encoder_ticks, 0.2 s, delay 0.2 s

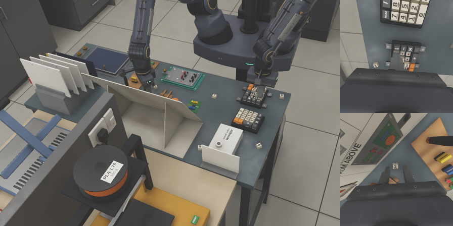R joints 11 38 -2 96 -27 45 49, 486 -305 36, 0 0 -100, -68 -74 0, 36. L joints -6 30 4 123 -38 37 40, 367 156 49, 0 0 -100, -6 -100 0, 0. Torso joints 541. Camera 1436 345 1106, -59 -35 -73, -40 91 -11
2168,2477,2024,3138,1746,2561,2605,36,1975,2392,2096,3450,1611,2467,2498,0,541

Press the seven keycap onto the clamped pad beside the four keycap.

2167,2477,2024,3136,1747,2563,2605,36,1986,2421,2095,3451,1578,2442,2524,0,540
